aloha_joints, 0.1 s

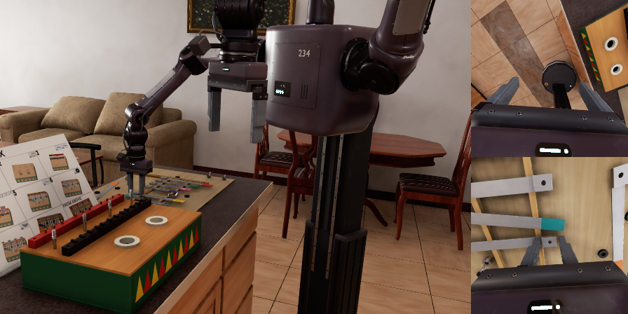R joints 80 90 -128 77 -43 9 49, 272 -621 31, 0 0 -100, 54 -84 0, 34. L joints 143 32 -131 104 -72 40 152, 477 185 411, 0 0 -100, 0 -100 0, 110. Torso joints 922. Base. Camera 961 778 548, -62 -75 -24, -78 63 5
[2.493, 0.554, -2.292, 1.807, -1.252, 0.693, 2.652, 1.00, 1.400, 1.570, -2.228, 1.350, -0.749, 0.159, 0.852, 0.31, 0.922, 0.000, 0.000, 0.000]

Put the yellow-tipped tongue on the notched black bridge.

[2.494, 0.554, -2.292, 1.808, -1.252, 0.692, 2.652, 1.00, 1.400, 1.571, -2.227, 1.351, -0.750, 0.159, 0.852, 0.00, 0.922, 0.000, 0.000, 0.000]
